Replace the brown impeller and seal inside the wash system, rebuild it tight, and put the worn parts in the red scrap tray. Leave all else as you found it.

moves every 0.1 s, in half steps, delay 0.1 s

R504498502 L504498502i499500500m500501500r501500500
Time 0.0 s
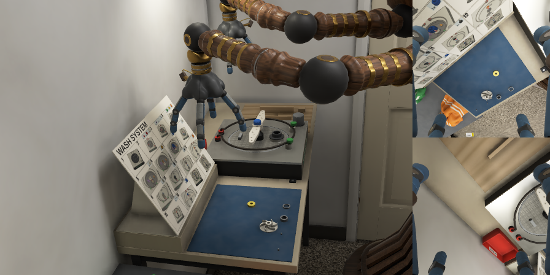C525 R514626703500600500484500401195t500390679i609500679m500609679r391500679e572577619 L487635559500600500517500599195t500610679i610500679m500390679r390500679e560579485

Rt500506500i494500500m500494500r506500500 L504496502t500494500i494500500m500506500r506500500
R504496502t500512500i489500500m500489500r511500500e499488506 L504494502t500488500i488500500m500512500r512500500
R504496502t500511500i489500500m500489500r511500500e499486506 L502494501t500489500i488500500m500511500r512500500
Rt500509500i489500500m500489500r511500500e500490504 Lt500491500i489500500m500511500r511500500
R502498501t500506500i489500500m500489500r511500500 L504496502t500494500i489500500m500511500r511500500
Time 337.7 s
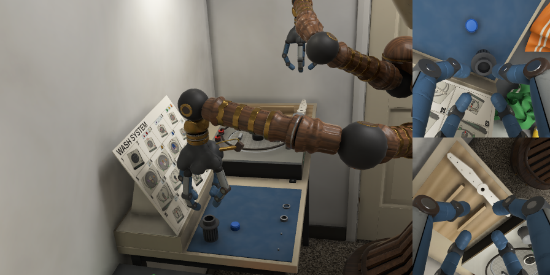C525 R589640713500600500474500403055t500463679i537500679m500538679r463500679e589595613 L481668507500600500582500443054t500537679i537500679m500463679r463500679e577614469

L503522499499494502500
hold
hold
hold
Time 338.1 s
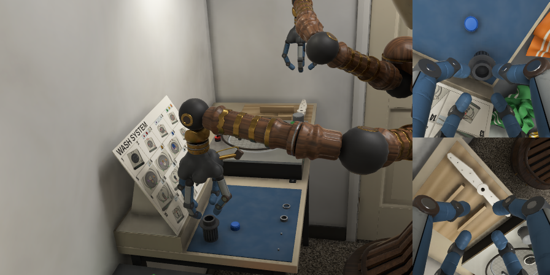C525 R589640713500600500474500403055t500463679i537500679m500538679r463500679e589595613 L481673507500600500585500447054t500537679i537500679m500463679r463500679e577616467

L502498501
L503500499
L509512500
L515524501
L512530502500498500500
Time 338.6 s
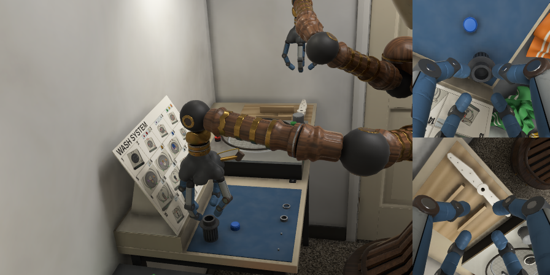C525 R589640713500600500474500403055t500463679i537500679m500538679r463500679e589595613 L482675506500600500585500447054t500537679i537500679m500463679r463500679e578617466

L505532503
L501528503
L501520503
L504508502
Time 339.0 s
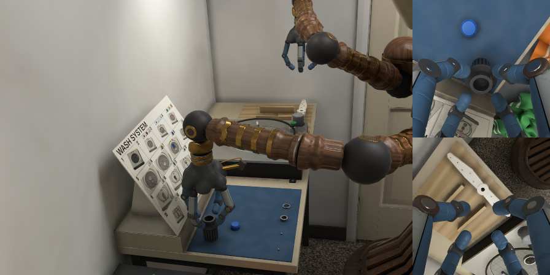C525 R589640713500600500474500403055t500463679i537500679m500538679r463500679e589595613 L483682506500600500585500447054t500537679i537500679m500463679r463500679e578621464

hold
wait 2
L502498501
hold
Lt500496500i496500500m500505500r505500500
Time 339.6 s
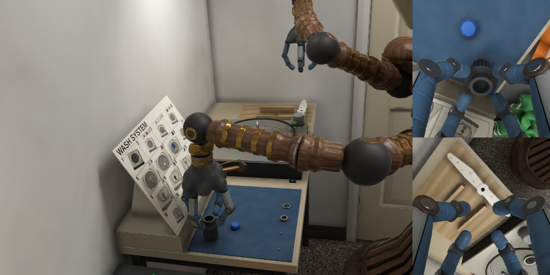C525 R589640713500600500474500403055t500463679i537500679m500538679r463500679e589595613 L483683506500600500585500447054t500537679i537500679m500463679r463500679e578622464

hold
Lt500496500i496500500m500505500r505500500
Lt500496500i496500500m500505500r505500500
Lt500496500i496500500m500505500r505500500
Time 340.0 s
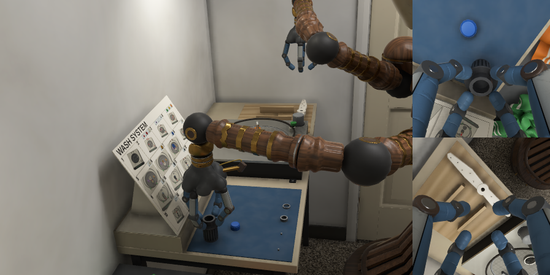C525 R589640713500600500474500403055t500463679i537500679m500538679r463500679e589595613 L483683506500600500585500447046t500533678i533500679m500467679r467500679e578622464

Lt500496500i496500500m500505500r505500500
Lt500496500i495500500m500502500r505500500
Lt500496500i495500500m500500499r505500500
Lt500496500i495500500m500499500r505500500
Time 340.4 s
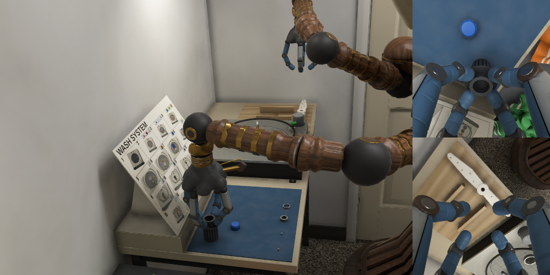C525 R589640713500600500474500403055t500463679i537500679m500538679r463500679e589595613 L483683506500600500585500447036t500527679i528500679m500472679r473500679e578622464

Lt500497498i495500497m500506497r506500497
Lt500489494i483500491m500519492r518501490
Lt500482489i472501483m500529484r529501482
Lt500480488i469500481m500530483r531501480
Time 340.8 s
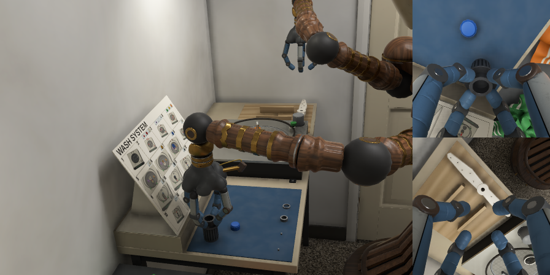C525 R589640713500600500474500403055t500463679i537500679m500538679r463500679e589595613 L483683506500600500585500447031t500526678i526500678m500475678r475500679e578622464

Lm500528484
Lt500481489i470500482r530501482
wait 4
L503496504
hold
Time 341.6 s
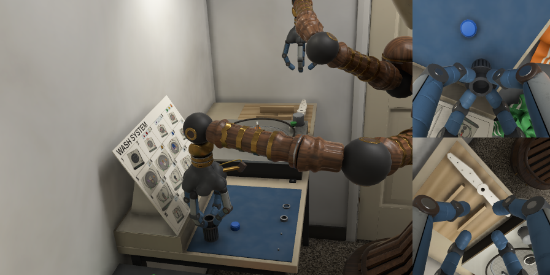C525 R589640713500600500474500403055t500463679i537500679m500538679r463500679e589595613 L483683506500600500585500447030t500525677i526500678m500475678r476500678e578622464

hold
hold
L504476502e498486508
L504454505e499478511
L510430512e499468515
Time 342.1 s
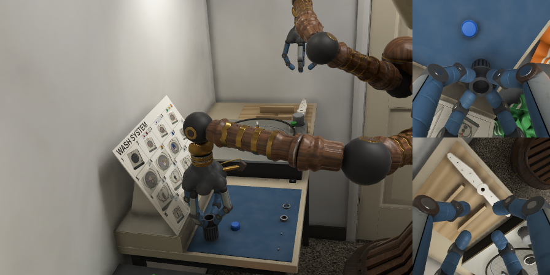C525 R589640713500600500474500403055t500463679i537500679m500538679r463500679e589595613 L483681507500600500585500447030t500525677i526500678m500475678r476500678e578620464

L515418524500498500500e499462520
L526410545e499456522
L537416565500498500500m499528484r529502482e498456524
L549432583500496500500e498462524
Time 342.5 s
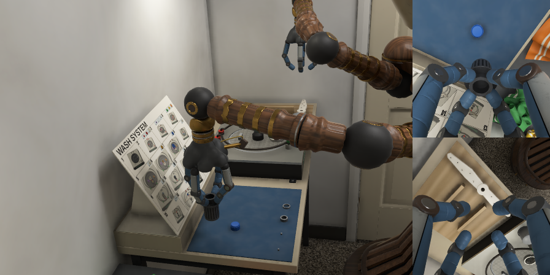C525 R589640713500600500474500403055t500463679i537500679m500538679r463500679e589595613 L486665512500600500586500448030t500525677i526500678m500475678r476500678e579611467

L555454596e497470523
L557472601501498498500e492476523
L558484604501498498500e489482526
L559492606501498498500e486486526
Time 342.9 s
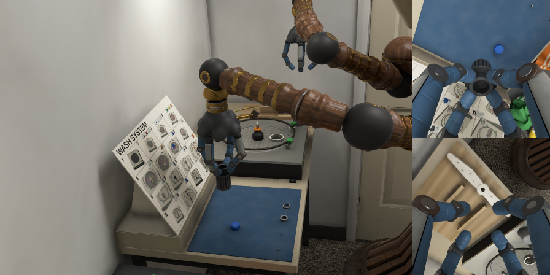C525 R589640713500600500474500403055t500463679i537500679m500538679r463500679e589595613 L495654529499600499587501450030t500525677i526500678m500475677r476500678e580603471

L560496607501498498500e479494530
L561498606501496498500e466518529
L561500606
L559500606503498499500
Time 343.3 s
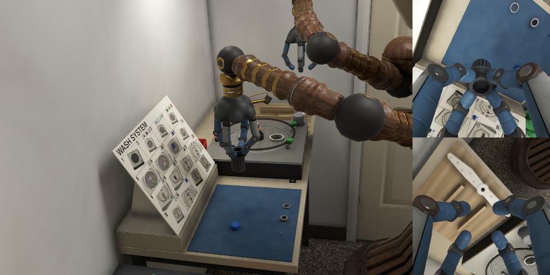C525 R589640713500600500474500403055t500463679i537500679m500538679r463500679e589595613 L510653555499600499588500452030t500525677i526500678m500475677r476500678e577601477

L560498607503498499500e473490551
L561498606501498498500e461508556
L561498606500498500500e452524560
L559500606503498499500i470501482r529503482e461508565
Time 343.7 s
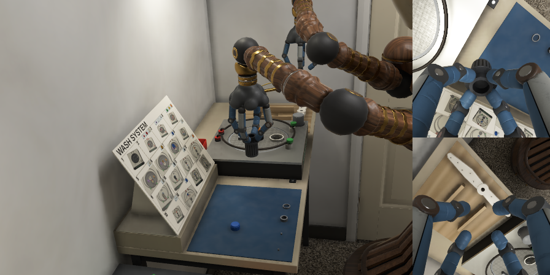C525 R589640713500600500474500403055t500463679i537500679m500538679r463500679e589596613 L521653575499600499589500454030t500525677i526500678m500475677r476500678e570601487

L559500606503496499500e471490571
L561500606
L560502605500498500500e460520583
L557506601e459528585
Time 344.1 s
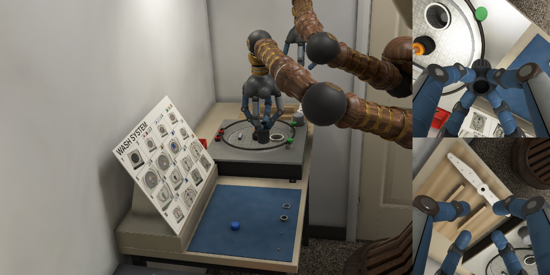C525 R589640713500600500474500403055t500463679i537500679m500538679r463500679e589595613 L533653598499600500590500456030t500525678i526501678m500476677r476501678e563600502

L554512595501498498500e473512581
L547516582e484502568
L540520565502498501500
L527526542
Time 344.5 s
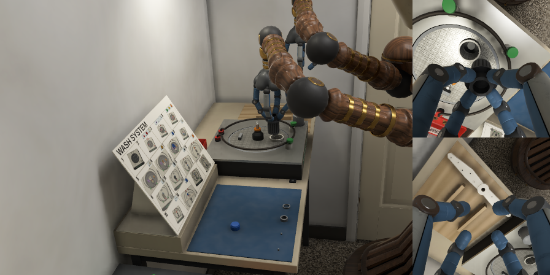C525 R589641714500600500474500403055t500463679i537500679m500538679r463500679e589596613 L546656622500600499590500457030t500525678i526501678m500476677r476501678e557602520

L515530524
L507520508
hold
Li470502481m500527484
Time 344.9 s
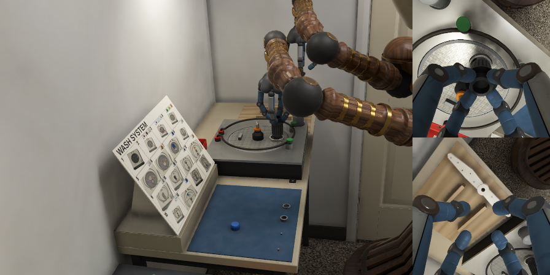C525 R589641714500600500474500403055t500463679i537500679m500538679r463500679e589596613 L550662628500600499591500458030t500525678i526501678m500476677r476501678e555604526

hold
hold
hold
L500500500
